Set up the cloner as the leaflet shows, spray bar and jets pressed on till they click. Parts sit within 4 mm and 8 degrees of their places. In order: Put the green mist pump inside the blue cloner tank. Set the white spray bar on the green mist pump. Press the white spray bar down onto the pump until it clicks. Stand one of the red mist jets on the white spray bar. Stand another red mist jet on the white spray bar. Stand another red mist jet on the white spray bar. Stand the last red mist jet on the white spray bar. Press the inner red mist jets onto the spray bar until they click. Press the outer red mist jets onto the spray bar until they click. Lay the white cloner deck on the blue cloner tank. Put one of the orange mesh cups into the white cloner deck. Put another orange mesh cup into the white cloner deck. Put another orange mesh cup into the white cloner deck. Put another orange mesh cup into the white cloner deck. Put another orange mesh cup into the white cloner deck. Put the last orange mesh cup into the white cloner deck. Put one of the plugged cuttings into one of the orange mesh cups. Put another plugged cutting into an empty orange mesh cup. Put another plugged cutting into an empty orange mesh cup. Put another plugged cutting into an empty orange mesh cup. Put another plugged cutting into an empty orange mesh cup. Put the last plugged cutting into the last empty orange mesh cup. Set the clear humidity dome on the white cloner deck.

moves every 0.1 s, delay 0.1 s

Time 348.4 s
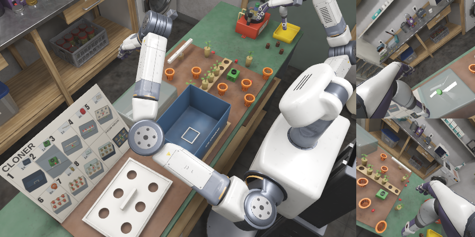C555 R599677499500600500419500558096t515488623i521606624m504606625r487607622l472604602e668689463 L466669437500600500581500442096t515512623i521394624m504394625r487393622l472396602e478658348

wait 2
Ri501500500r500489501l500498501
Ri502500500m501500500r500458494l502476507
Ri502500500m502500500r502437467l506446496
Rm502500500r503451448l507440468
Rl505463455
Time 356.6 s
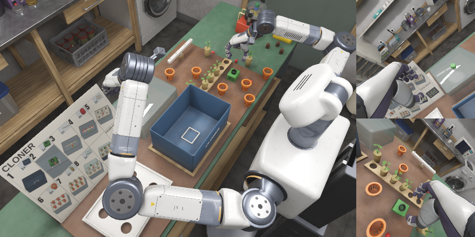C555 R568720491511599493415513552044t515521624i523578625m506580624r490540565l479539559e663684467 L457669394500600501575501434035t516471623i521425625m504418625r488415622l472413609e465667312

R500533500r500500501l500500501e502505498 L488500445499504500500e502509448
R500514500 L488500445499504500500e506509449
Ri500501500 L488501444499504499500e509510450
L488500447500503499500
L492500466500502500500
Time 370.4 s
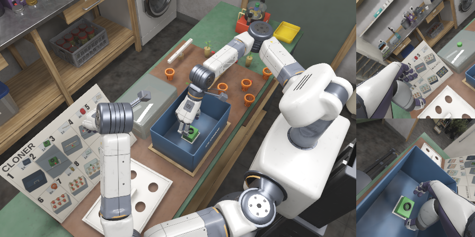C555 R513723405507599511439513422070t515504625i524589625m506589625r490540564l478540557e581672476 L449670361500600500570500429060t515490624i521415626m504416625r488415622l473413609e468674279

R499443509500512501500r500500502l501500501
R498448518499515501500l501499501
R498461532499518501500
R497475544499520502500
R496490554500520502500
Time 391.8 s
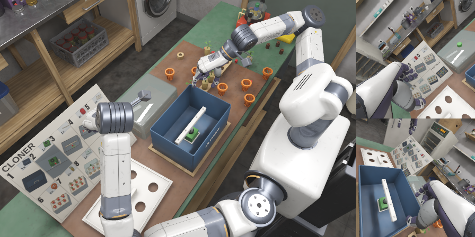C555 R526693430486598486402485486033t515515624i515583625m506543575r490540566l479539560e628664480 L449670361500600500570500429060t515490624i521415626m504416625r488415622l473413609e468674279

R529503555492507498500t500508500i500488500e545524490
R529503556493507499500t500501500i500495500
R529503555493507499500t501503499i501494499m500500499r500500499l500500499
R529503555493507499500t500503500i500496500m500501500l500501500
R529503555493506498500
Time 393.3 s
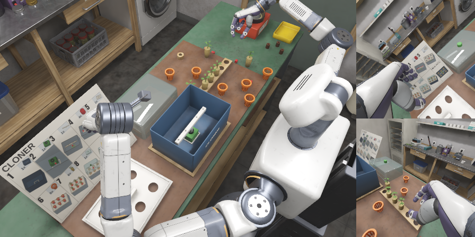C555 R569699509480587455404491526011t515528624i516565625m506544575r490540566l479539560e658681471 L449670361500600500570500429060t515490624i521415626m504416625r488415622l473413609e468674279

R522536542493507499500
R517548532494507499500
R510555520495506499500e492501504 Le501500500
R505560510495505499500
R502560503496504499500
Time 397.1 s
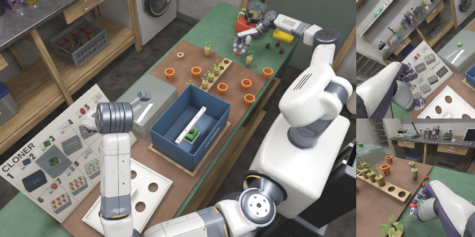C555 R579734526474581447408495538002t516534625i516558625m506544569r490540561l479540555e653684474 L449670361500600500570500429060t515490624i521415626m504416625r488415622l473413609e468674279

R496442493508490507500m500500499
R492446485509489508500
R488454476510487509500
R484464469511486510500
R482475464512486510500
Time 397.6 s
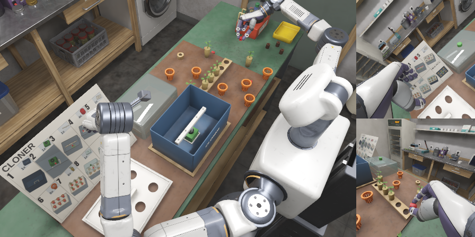C555 R575709519472585455404479518002t516535625i516559626m506544568r490541560l479540554e657682472 L449670361500600500570500429060t515490624i521415626m504416625r488415622l473413609e468674279

R480484461512486510500
R478490458511486510500
R477495456511486510500
R476497455511486511500
R476498454511486511500
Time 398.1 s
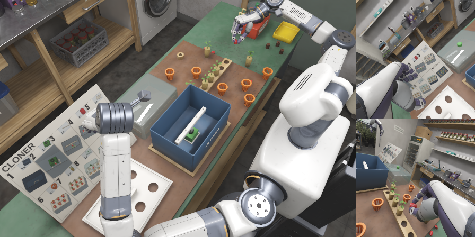C555 R565703500468588465408462490002t516535625i516559626m506544568r490541560l479540554e662683468 L449670361500600500570500429060t515490624i521415626m504416625r488415622l473413609e468674279

R476499455511486510500
R477500455511486510500
R476499455512486510500t501506498i500494498m500500499
R476499455511486510500i500495498
R476499454512486510500t501504499i500496499
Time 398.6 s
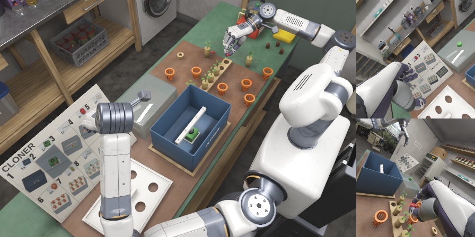C555 R553702478460588474421453461001t516535625i516558625m506544567r490541560l479540554e661683469 L449670361500600500570500429060t515490624i521415626m504416625r488415622l473413609e468674279

R477499455511486510500
R477499455511486510500m500500501r499501501
R476499455511486510500l500500501
R476500455512486510500e481493510 Le501500500
R476500455512486510500e478491511
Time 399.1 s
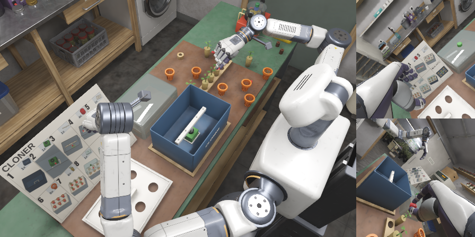C555 R541701457451585481442452435002t517534625i516559626m507544568r490542560l479540555e654682473 L449670361500600500570500429060t515490624i521415626m504416625r488415622l473413609e468674279

R477499455512486511500e475490511
R477500454511486510500e471491512
R477499455511486510500e468490512
R476499455511486510500e463489512
R476499455512486510500e460488511
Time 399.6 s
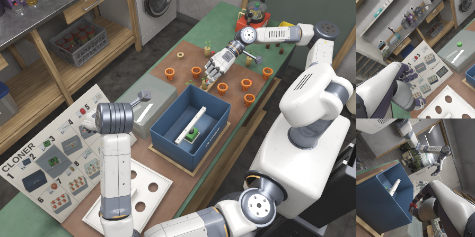C555 R529701435441579485467459415002t517534625i516559626m507544568r490542561l478540555e640676479 L449670361500600500570500429060t515490624i521415626m504416625r488415622l473413609e468674279

R476500455512486510500e458488510
R476500456512486510500e455488508
R476500455511486510500e451487505
R477500456511486510500e450487502
R477499456511486510500e448484498
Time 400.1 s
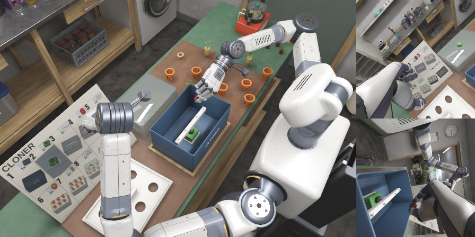C555 R518701415433573485492473404002t517534625i516559626m507544568r490542561l478540555e622671482 L449670361500600500570500429060t515490624i521415626m504416625r488415622l473413609e468674279

R476500456512486511500e446483494
R476501455512486511500e446483491
R478510459511487509500e449489489
R481524464509489508500e454497489
R487539475506492506500e464507491
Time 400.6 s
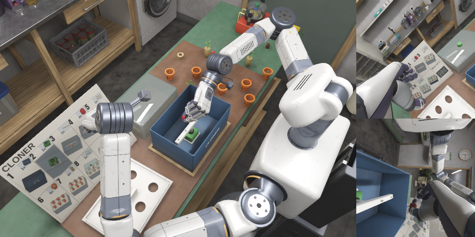C555 R505703392425564482520495402002t517534625i516559626m507544568r490542561l478540555e592664478 L449670361500600500570500429060t515490624i521415626m504416625r488415622l473413609e468674279

R494547488e478515496
R499540498t501506498i501495498
R501522501500500500500t501505499r500500499
hold
Ri500496499
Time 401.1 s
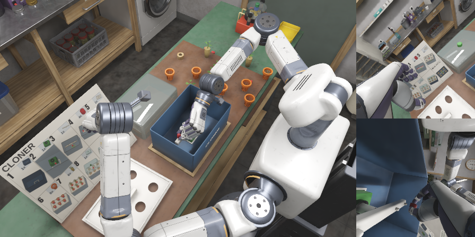C555 R502719387424561480525500403002t517534625i516558625m507544568r490542560l478540555e586669477 L449670361500600500570500429060t515490624i521415626m504416625r488415622l473413609e468674279

Rt500505498
R500501500
R499503500
R498505499
R498506499
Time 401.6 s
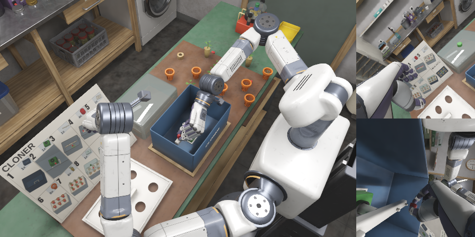C555 R502720387424562480525500403002t517535624i516559626m507544568r490542560l478540555e585669477 L449670361500600500570500429060t515490624i521415626m504416625r488415622l473413609e468674279

R499507500
R500507501
R500507501
hold
hold
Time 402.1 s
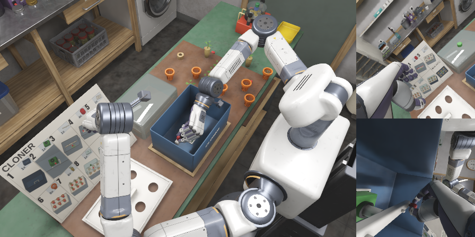C555 R502723387424562480525500403002t517535624i516559626m507544568r490542560l478540555e584671477 L449670361500600500570500429060t515490624i521415626m504416625r488415622l473413609e468674279

hold
Rt500503499
Rt500501500i500499500
Rt500499500i500501500
Rt500497500i500503500
Rt500495500i499505500
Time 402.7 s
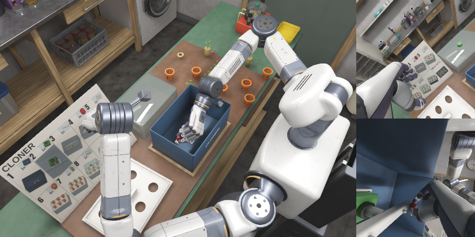C555 R502723387424562480525500403004t517533624i516560626m507544568r490542560l478540555e584671477 L449670361500600500570500429060t515490624i521415626m504416625r488415622l473413609e468674279

Rt499494500i499506500m500500502r500500502l500500502
Rt499496500l500499503
Ri500502500m500500502r500500502
R500497500t499500500m500500502r500500502l501499503
R500480500m500500502r500500502
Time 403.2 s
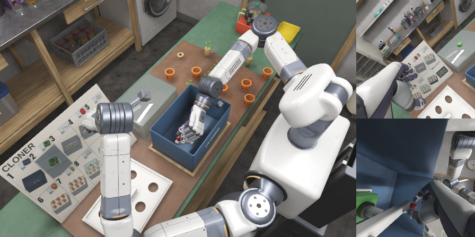C555 R502723387424562480525500403012t516528624i515566626m507544570r490541562l478539558e585671477 L449670361500600500570500429060t515490624i521415626m504416625r488415622l473413609e468674279

R500459500499502499500m500500502r500500502e507477498
R501444501498504498500m500500502e512466497
R503442504498506497500r500499501e517465497
R510453517496511495500m500500502r500499501e531472501
R516468530494515493500e543481505
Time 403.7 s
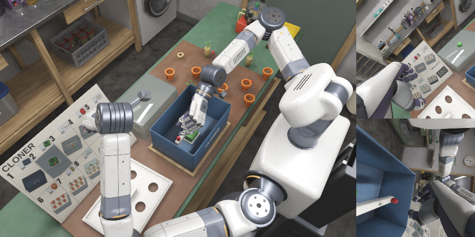C555 R502702388424563484519497402012t515528624i515566626m507544573r490541565l479539560e592658476 L449670360500600500570500429060t515490624i521415626m504416625r488415622l473413609e468674279

R522486541493518492500e552491508
R524497544493518492500e554499507
R524505545493518492500e553505505
R524508545493518492500
R524510546493519491500
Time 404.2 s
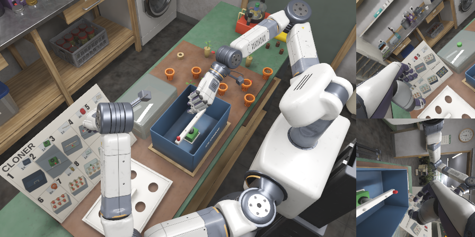C555 R513698409430572497489485402012t515528624i515566626m507544574r490540566l479539560e618658479 L449670361500600500570500429060t515490624i521415626m504416625r488415622l473413609e468674279

R525510545493518491500
R525510545493518491500e549515496
R526510543494518491500
R526509541494518491500
R527509540494519491500
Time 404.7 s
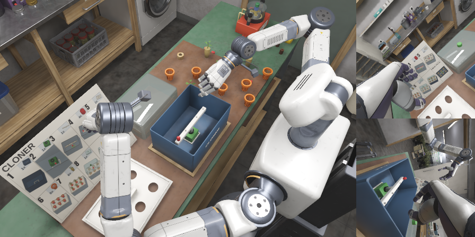C555 R525702429441580507460478411012t515528624i515566626m507544574r490540566l479539560e637664478 L449670361500600500570500429060t515490624i521415626m504416625r488415622l473413609e468674279

R528510539493519492500
R530510538493519492500
R531510535493518491500
R532509533494518491500
R532509532494518491500
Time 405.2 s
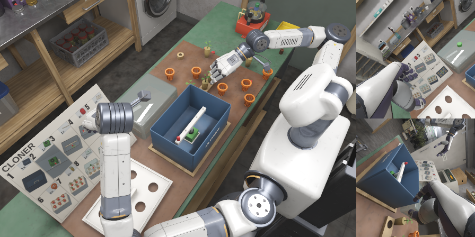C555 R542708449458590513429476433012t515528624i515566626m507544574r490540566l479539560e659682470 L449670361500600500570500429060t515490624i521415626m504416625r488415622l473413609e468674279

R534509531493519491500
R535510530493519491500
R536510528493518491500
R537510526494518491500
R538510524494518491500e518523479
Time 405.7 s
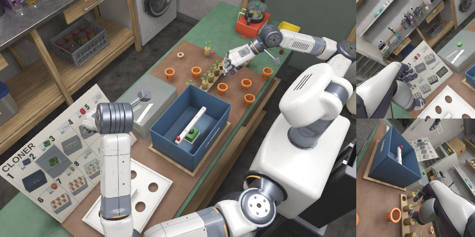C555 R559713463475596512410481461012t515528624i515566626m507544574r490540566l479539560e671695460 L449670361500600500570500429060t515490624i521415626m504416625r488415622l473413609e468674279

R538510524493518491500e515522480
R538510524493518492500
R538510525493519491500
R538514524493518491500
R535522523494517492500e512511481
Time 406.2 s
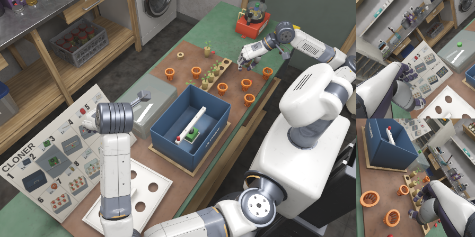C555 R579718475491599506401492493012t515528624i515566626m507544574r490540566l479539560e678703450 L449670361500600500570500429060t515490624i521415626m504416625r488415622l473413609e468674279

R531535520495514493500e511512480
R519548512497509495500e511511480
R508553505e508508484
R501537501
R500516500
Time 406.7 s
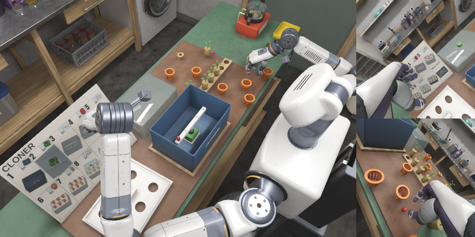C555 R589738481500600500400500509012t515528624i515566626m507544574r490540566l479539560e682708442 L449670361500600500570500429060t515490624i521415626m504416625r488415622l473413609e468674279

hold
hold
hold
R500510499
R500519499
R501521498
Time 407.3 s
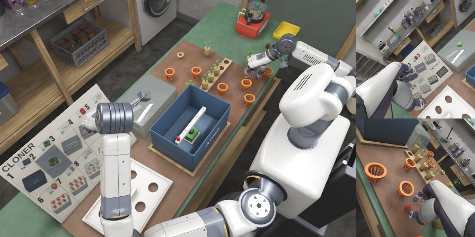C555 R589742481500600500400500509012t515528624i515566626m507544574r490540566l479539560e683708441 L449670361500600500570500429060t515490624i521415626m504416625r488415622l473413609e468674279

R501514499
R500507500
hold
hold
hold
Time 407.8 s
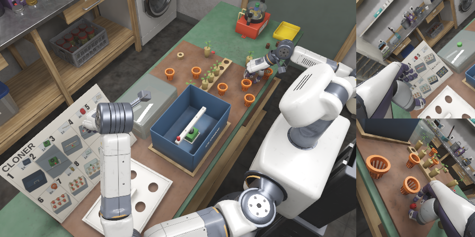C555 R589747481500600500400500509012t515528624i515566626m507544574r490540566l479539560e684708440 L449670361500600500570500429060t515490624i521415626m504416625r488415622l473413609e468674279

Rt500505500i501494500
hold
Rt500505500i500494500
Rt500504500i500494500
Rt500504500i501494500
Rt500502499i501496499
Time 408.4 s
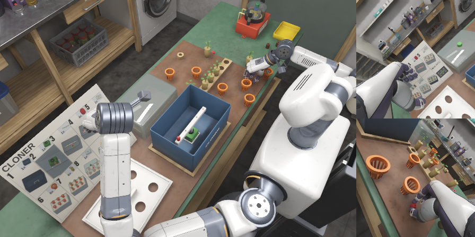C555 R589747481500600500400500509003t515533625i516559626m507544574r490540566l479539560e683708440 L449670361500600500570500429060t515490624i521415626m504416625r488415622l473413609e468674279

Rt500506498i501493497m500500498r500500499l500501499
Rt501509497i501491496m500500497r500500497l501500497
R500491502i501492497m500500497l501500497e498502502
R499473506t501510497i501491497m500500497r500500497l501500497e495499508
R498455507m500500497r500500497l501500497e494495513
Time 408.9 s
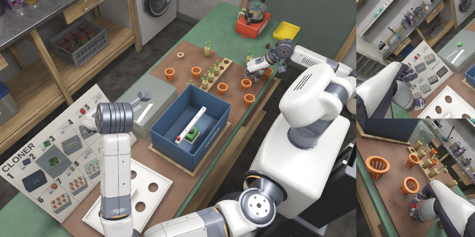C555 R589745481500600500400500509002t515534624i516557625m507544571r490540563l479539557e683708440 L449670361500600500570500429060t515490624i521415626m504416625r488415622l473413609e468674279

R498444504500499500500t501509498m500500497e492491517
R491444495500498500500m500500497r500500497l500500498e489488521
R480449485500497500500e484482527
R467460476500495499500m500500497r500501497l500501498e481477532
R458470469499494499500e478473534
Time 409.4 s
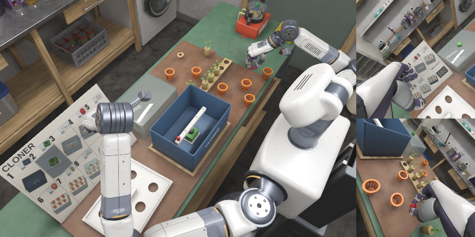C555 R582718478500600501400500506002t515534625i516558625m507544567r490540558l479539553e677701452 L449670361500600500570500429060t515490624i521415626m504416625r488415622l473413609e468674279

R453480465499494500500m500500497
R452486464500494500500m500500497r500501499l500501499
R452489463500494500500
R453489461500494501500
R454489460499494501500m500501499r499501499l500501499
